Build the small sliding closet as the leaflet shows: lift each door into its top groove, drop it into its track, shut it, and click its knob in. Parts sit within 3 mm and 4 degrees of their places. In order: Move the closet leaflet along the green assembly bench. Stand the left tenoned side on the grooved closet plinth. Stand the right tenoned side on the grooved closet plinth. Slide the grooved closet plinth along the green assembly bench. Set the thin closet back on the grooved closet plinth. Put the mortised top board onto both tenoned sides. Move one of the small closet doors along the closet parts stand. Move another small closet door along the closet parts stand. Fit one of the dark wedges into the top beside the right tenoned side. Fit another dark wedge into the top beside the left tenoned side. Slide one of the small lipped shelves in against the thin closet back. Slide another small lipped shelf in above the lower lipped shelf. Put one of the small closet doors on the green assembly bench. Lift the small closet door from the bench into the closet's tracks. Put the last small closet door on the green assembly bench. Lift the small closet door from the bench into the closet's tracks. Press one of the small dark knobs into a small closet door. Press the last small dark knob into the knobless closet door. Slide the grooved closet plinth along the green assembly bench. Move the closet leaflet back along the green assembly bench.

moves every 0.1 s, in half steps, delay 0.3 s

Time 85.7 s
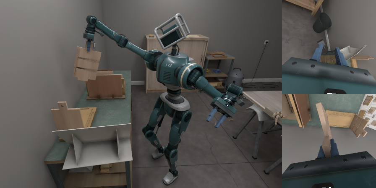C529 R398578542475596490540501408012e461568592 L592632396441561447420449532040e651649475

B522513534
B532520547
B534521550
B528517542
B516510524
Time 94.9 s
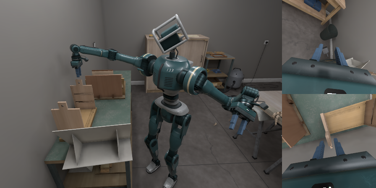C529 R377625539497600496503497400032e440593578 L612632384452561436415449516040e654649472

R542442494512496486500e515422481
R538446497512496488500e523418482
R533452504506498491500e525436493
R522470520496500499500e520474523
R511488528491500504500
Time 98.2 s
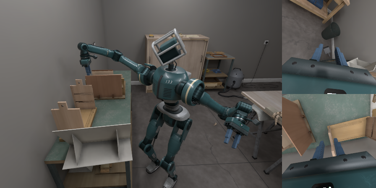C529 R395625541506600502506502400032e447598583 L612656384452561437415449516040e653672473

R500538500e500540498 L500538500e502540498
R500532500e501536496 L500530500e503536493
R500518500e501524496 L500520500e505524493
hold
L500502500
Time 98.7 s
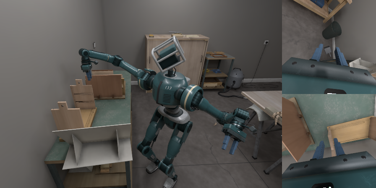C529 R395636542506600502506502400032e447609583 L612667384452561437415449516040e654683473

R500502500
hold
hold
R490504467503500516540
R477508433503498530540
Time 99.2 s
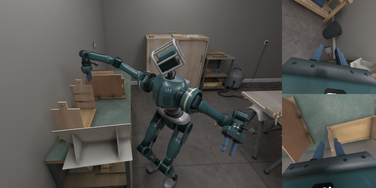C529 R395638541506600502506502400032e447612583 L612669384452561436415450516040e654686472

R475510419505498536540
R474512424505500536540
R471522430504504534540e495486472
R468536437502508530540e489500474
R464554446497516527537e483518477
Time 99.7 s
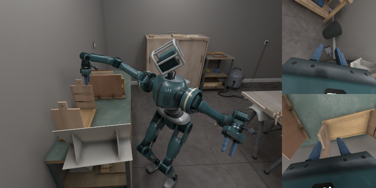C529 R392640530488599505507505400055e447610579 L612669384452561437415449515040e654686472

R458570457494522523500e478532478
R455580464494520521500e478536478
R453584464495514519500e481534475
R453584466497506517500e483530473
R451586468497498515500e484526470
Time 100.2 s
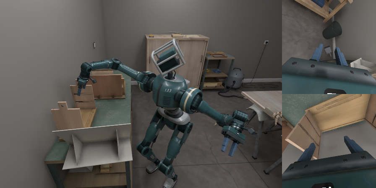C529 R382652514462592508494506400100e443613572 L612669384452561437415449516040e654686472

R448588471498490513500e485534472
R448588471500486512500e484540470
R450586471500484512500e484548470
R450586471500482512500
R450584473500484510500
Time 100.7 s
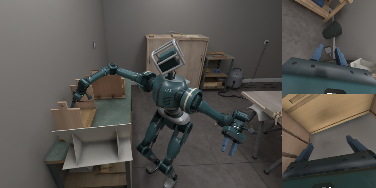C529 R369675504448585506490502400110e438621563 L612669384452561437415449516040e654686472

R457572475500486510500
R471548485
R485520495501496504500
R496504499
R498502502
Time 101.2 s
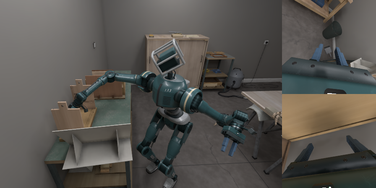C529 R355700495440580498506502400110e434636552 L612669384452561437415449516040e654686472

hold
hold
R500500500
hold
R498504500
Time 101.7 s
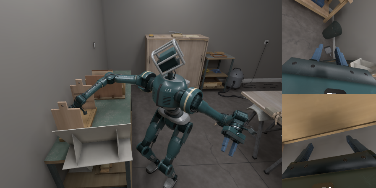C529 R354701495439579497507502400110e434636551 L612669384452561437415450516040e654686472

R484520501
R471534499502500500500
R469536498
R477530498
R494520501
R509510502
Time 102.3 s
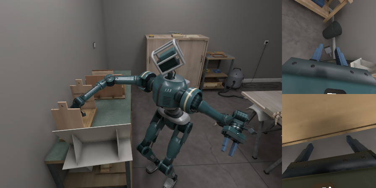C529 R350706495439579498507503400110e434639548 L612669384452561437415450516040e654686472

R521504504
R529502505
R538504505
R540504505
R540504505e500482524
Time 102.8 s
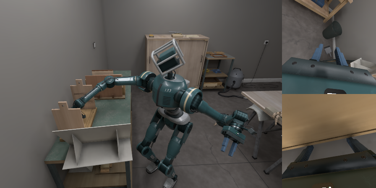C529 R350710495439579498507502400110e434642546 L611669384452561437415450516040e654686472

R538504505
R538504505
R540504505
R540506505
R538506505e501510526
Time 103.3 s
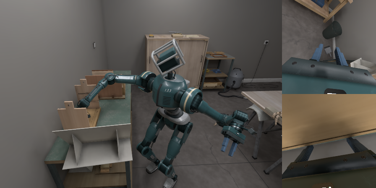C529 R359710497438579498507502400110e434638554 L612669384452561436415449516040e654686472

R538506507
R536506508
R525508505
R515508505
hold
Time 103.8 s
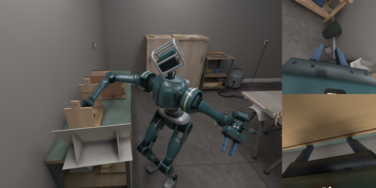C529 R368709498438578497508503400110e434638560 L612669384452561437415449516040e654686472

hold
hold
R503488504
R496468503
R502438500
R520426498
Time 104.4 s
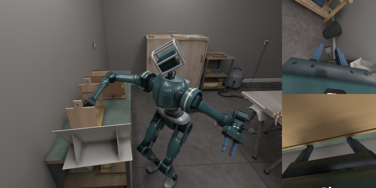C529 R370709498438578497509503400110e435638562 L612669384452561437415449515040e654686472

R548432497
R572444495
R581454497
R584458503e511476524
R585462509e511480524
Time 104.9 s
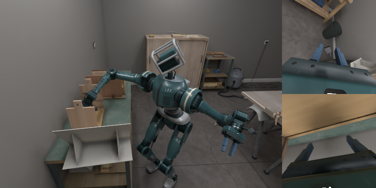C529 R377693498439579498507502400110e436632567 L612669384452561436415450516040e654686472

R587462510502500498500
R587462510
R587462510
R583464509
R574468505
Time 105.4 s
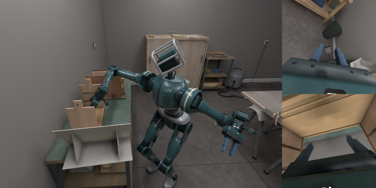C529 R400681499439579498507503400110e439628574 L612669384452561436415450516040e654686472

R547480501
R522492500
hold
R502500500
hold
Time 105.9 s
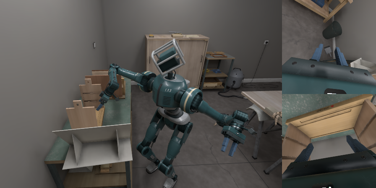C529 R418673501439579498507503400110e440625577 L612669384452561437415449516040e654686472

hold
R500496500e502488500 L500496500
R500482500e502476500 L500482500e500482500
R500466500e500466500 L500466500e500466498
R500456500e500460500 L500456500e502458498
R500454500e500458502 L500454500e501458496
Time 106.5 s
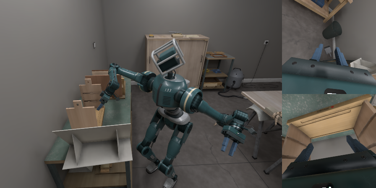C529 R419672501439579498507503400110e440623576 L612668384452561436415449515040e654686472

R500460500e500460500 L500462500e500462500
R500476500e500468500 L500476500e497470507
R500492500 Le497488505
L500498500
hold
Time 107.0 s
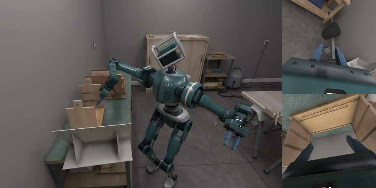C529 R419660501439579498507503400110e440613576 L612657384452561436415449516040e655675471

hold
hold
B499501497
B496504485
B493508467
B490512452
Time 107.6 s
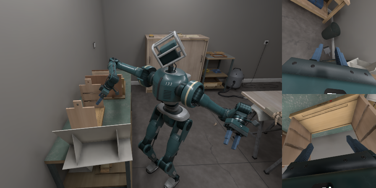C529 R419660501439579498507503400110e440611576 L612656384452561437415449516040e654674472

B488515445
B489514448
B491511458
B495507475
B497503488
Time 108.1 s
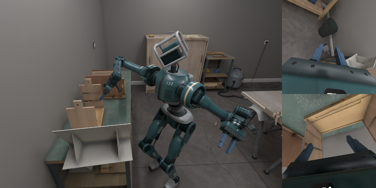C529 R424660519439579506494503400110e455611591 L600656377444561443418450527040e654674459

B496503484
B491506467
B487510450
B485512444
B486511448
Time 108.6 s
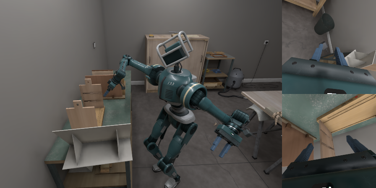C529 R430660533440579512483503401110e469611601 L590656373439561450421450535040e652674448

B489508459
B493505476
hold
hold
hold
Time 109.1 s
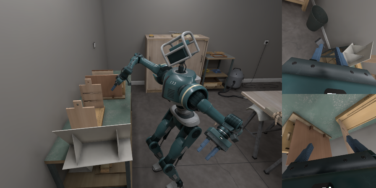C529 R444660557443579523465503406110e495611617 L572656371430561462429449549040e647674433

hold
hold
R500500500
hold
hold
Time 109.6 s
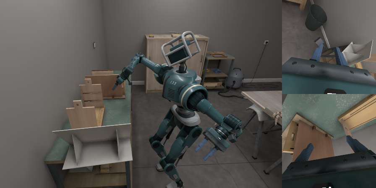C529 R445660559444579524464503407110e497611617 L571656371430561463430450550040e646674432

R496496508490512503460
R489492515481526504460
R488492518478530503460
R488492518478530503460
R488492518476530505460
R488492518476528505460
R487492519478528503460
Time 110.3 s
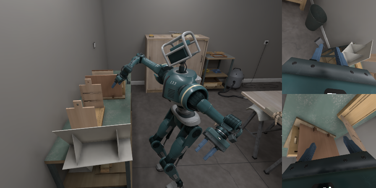C529 R444659561446581523450491414086e498612619 L571656371430561463430449550040e646674432

R487492517478530503467
R488492518478530503500
R488492518479528505500
R487492517477530506500
R487492517476530505500
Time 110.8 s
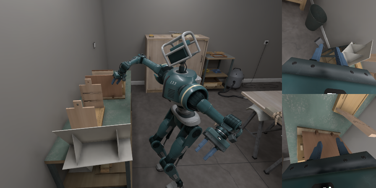C529 R440657566449583520429472436041e501615623 L571656371430561463430449550040e646674432

R487490517476528505500
R488490518478530503500
R488490518478530503500
R486490518477528506500e510502507
R486492518477528506500e510502507
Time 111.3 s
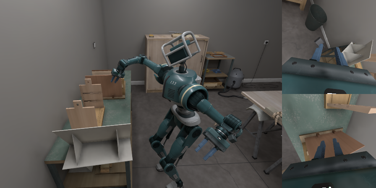C529 R437654571450585516417457465026e504617625 L571656371430561463430449550040e646674432

R488492518476530505500e510502507
R488492518478530503500
R486490518478530503500
R487490517478528503500
R487492517476528505500
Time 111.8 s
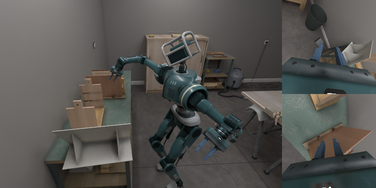C529 R433652576450586511414450501026e507618628 L571656371430561463430449550040e646674432

R487492517476530505500
R486490518478530503500
R486490518478530503500
R488492518477528506500
R488492518477528506500
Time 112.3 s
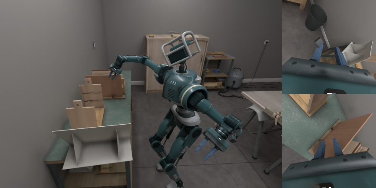C529 R430649581449586507421450536026e509619629 L571656371430561463430449550040e646674432

R486490518478528503500
R486490518478530503500
R486490518476530505500
R487490519476530505500
R486490518478528503500
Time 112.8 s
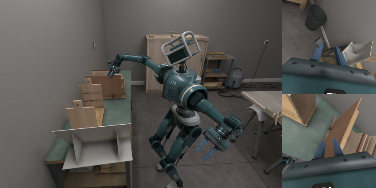C529 R425647586447585502439460569026e510621631 L571656371430561463430449550040e646674432

R487490517478528503500
R486490518476530505500
R487492519477530506500
R487492519479530505500
R487492517480528502500
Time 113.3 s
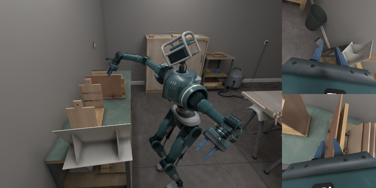C529 R422644590444583500461474588026e511622631 L570656371430561463430449550040e646674432

R488490514481524504500
R493494510488516504500
R496498505494508502500
R498498501
hold
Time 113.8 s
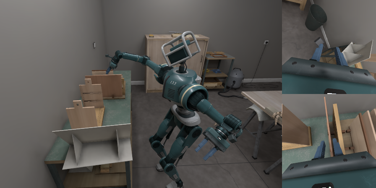C529 R418642595440580499488492599026e512622632 L570656371430561463430449550040e646674432

R500500500
hold
hold
R484518499
R466536497498500501500e490494493
R456548497
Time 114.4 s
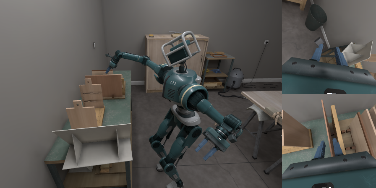C529 R418641596440580499491495599026e512622632 L571656371430561463430449550040e646674432

R459550497
R469542498501500502500
R477528499
R490514500
hold
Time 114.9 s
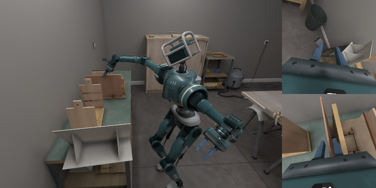C529 R409652595439580498491495599026e508621629 L570656371430561463430449550040e646674432

R500500500
R500500500500500500474
hold
hold
hold
hold
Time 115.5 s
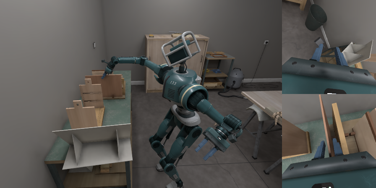C529 R406655595439579499491495599021e507622628 L570656371430561463430450550040e646674432

hold
hold
hold
R500478500
R500454500
R500422500
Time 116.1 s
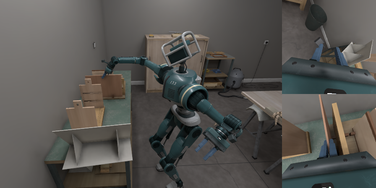C529 R407655595439579499491495599006e507622628 L571656371430561463430449550040e646674432

R502398499
R502388499e487460482
R502390499
R500388500
R500392500
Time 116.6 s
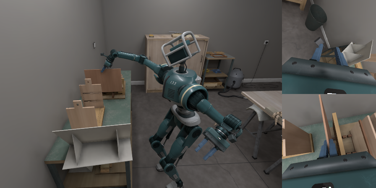C529 R407636595440580499491495599006e505618626 L570656371430561463430450550040e646674432

R500396497
R502404499e486450463
R500436500e494464475
R500472500e500484490
R498492501
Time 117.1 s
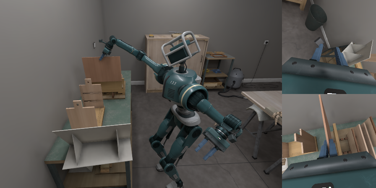C529 R407607595439580499491495599006e500605618 L570656371430561463430450550040e646674432

hold
hold
hold
hold
R533486501
R566472502
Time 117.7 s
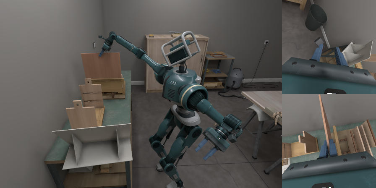C529 R406601595439579499492495599006e499600614 L570656371430561463430450550040e646674432

R580466505
R577468504
R571472503499498498500
R564474503
R544480503
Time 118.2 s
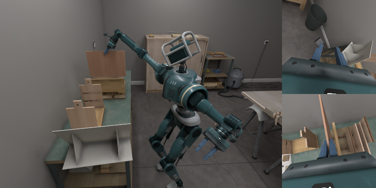C529 R420596596439579499492494600006e504602620 L571656371430561463430449550040e646674432

R520490500
R504498499
hold
hold
R502496499
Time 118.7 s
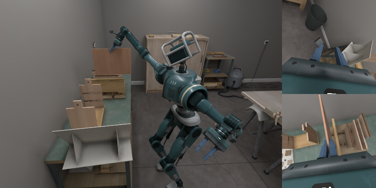C529 R431591596439579498491495599006e508603624 L570656371430561463430450550040e646674432

R502488499e506486501 L500492500e500492500
R502476499e506472501 L500478500e500478500
R502460499e503462500 L500462500e500464497
R500450500e498456497 L500452500e501456494
R500448500e498454497 L502452499e501454494
R500454500e499456498 L502456499e500456497
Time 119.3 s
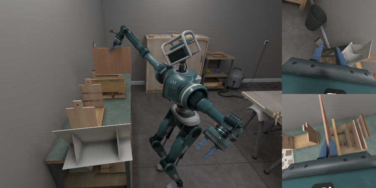C529 R431589596439579498491495599006e509600624 L570654371430561463430449550040e646672432

R503458500e501460502 L500458500e500460500
R501460502e501462502 L500460500e498460501
R500456500e500458500 L500458500e500458500
R502458499e500458500 L500460500e501460502
R502464499e502462503 L500466500e501462504
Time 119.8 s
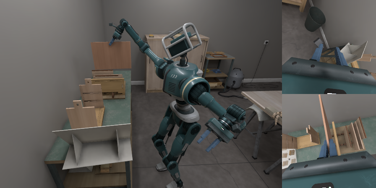C529 R431576596439579498491495599006e508588623 L570641371430561463430450550040e646659431

R500476500e503472508 L500478500e500470510
hold
hold
hold
hold
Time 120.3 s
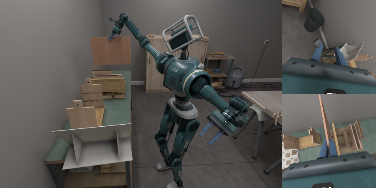C529 R431566596439579498491495599006e509577624 L570631371430561463430450550040e646649432

hold
B500499502
B501495514
B504488531
B506481546
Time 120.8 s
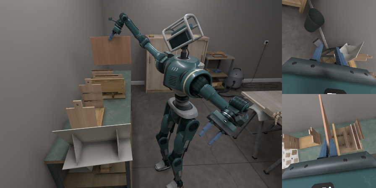C529 R431566596439579498491495599006e509577624 L570631371430561463430450550040e646649432

B506477555
B506478556
B506481549
B504486535
B502493517
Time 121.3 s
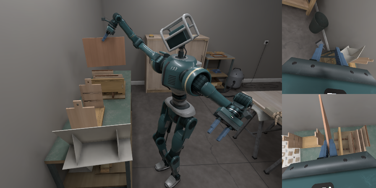C529 R417566583440579491478495597006e491577620 L584631377435561454424450541040e652649448

B500496511
B500492522
B500484540
B501478553
B501476557
